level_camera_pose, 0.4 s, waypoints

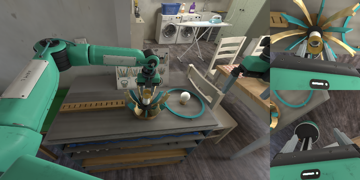R 378 266 278, 0 100 0, 97 0 -24, 110. L 67 440 455, 0 100 -1, 100 0 -4, 46. Base. Head 14 42. Camera 604, 0 67 74, 100 0 0
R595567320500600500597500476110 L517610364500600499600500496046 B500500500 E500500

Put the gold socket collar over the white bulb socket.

L517612363500600499600500496040
